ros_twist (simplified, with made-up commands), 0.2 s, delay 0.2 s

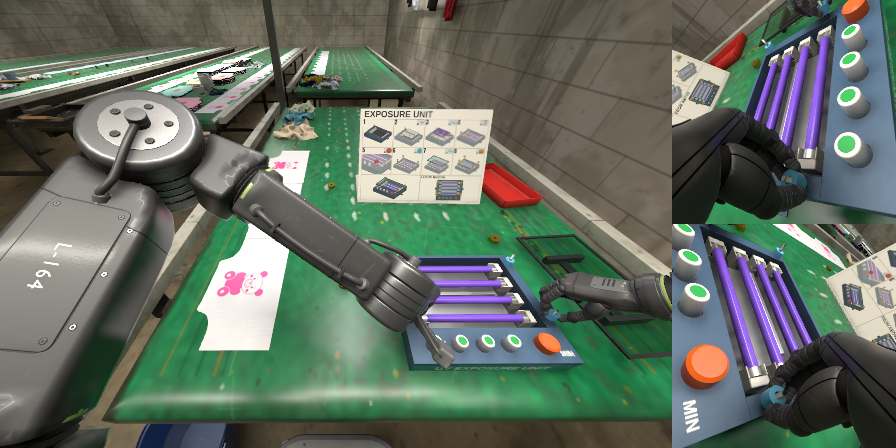R 337 -418 63, 0 0 -100, 76 64 0, 9, tips 12 30 105, 21 53 105, 5 49 104, -9 36 47, -18 35 43. L 336 -147 66, 3 2 -100, -64 77 0, 10, tips 12 -25 104, 20 -47 105, 5 -49 106, -9 -36 47, -18 -35 43. Base. Head 0 42. Camera 136 -2 472, 74 0 -67, 0 -100 0

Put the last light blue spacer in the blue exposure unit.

right_twist: {linear: {x: 0.002, y: 0.000, z: -0.019}, angular: {x: 0.00, y: 0.00, z: 0.00}}
right_gripper: {position: 0.000}
right_thumb: {thumb_x: 0.000, thumb_y: 0.000, thumb_z: 0.000}
right_index: {index_x: 0.000, index_y: 0.000, index_z: 0.000}
right_middle: {middle_x: 0.000, middle_y: 0.000, middle_z: 0.000}
right_ring: {ring_x: 0.000, ring_y: 0.000, ring_z: 0.000}
right_little: {little_x: 0.000, little_y: 0.000, little_z: 0.000}
left_twist: {linear: {x: 0.000, y: 0.001, z: -0.017}, angular: {x: 0.00, y: 0.00, z: 0.00}}
left_gripper: {position: 0.000}
left_thumb: {thumb_x: 0.000, thumb_y: 0.000, thumb_z: 0.000}
left_index: {index_x: 0.000, index_y: 0.000, index_z: 0.000}
left_middle: {middle_x: 0.000, middle_y: 0.000, middle_z: 0.000}
left_ring: {ring_x: 0.000, ring_y: 0.000, ring_z: 0.000}
left_little: {little_x: 0.000, little_y: 0.000, little_z: 0.000}
cmd_vel: {linear: {x: 0.000, y: 0.000}, angular: {z: 0.00}}
head: {pan: 0.00, tilt: 0.00}
